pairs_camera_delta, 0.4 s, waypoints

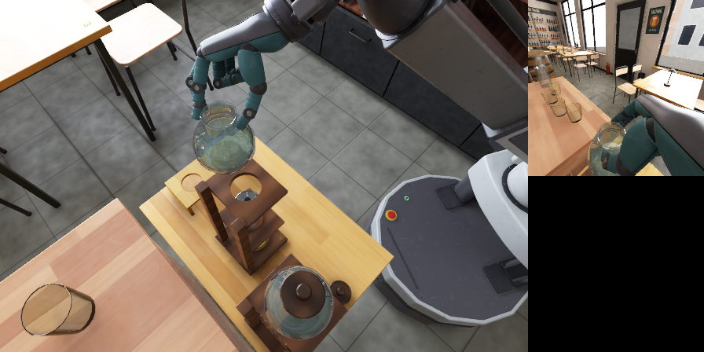R -59 -84 428, -19 86 47, -94 -29 15, 44, tips 14 18 122, 23 78 124, 7 75 124, -8 28 64, -17 31 56. Base. Camera 789, -2 -47 -88

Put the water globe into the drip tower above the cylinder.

position x=+25 y=+31 z=+6 rotation rx=-0.4 ry=+1.1 rz=-0.7 grip=-15 thumb thumb_x=+2 thumb_y=+17 thumb_z=-4 index index_x=+0 index_y=-1 index_z=+0 middle middle_x=-1 middle_y=-16 middle_z=-5 ring ring_x=+0 ring_y=+0 ring_z=-1 little little_x=+0 little_y=+0 little_z=+1 | base forward=+0 left=+0 turn_left=+0.0
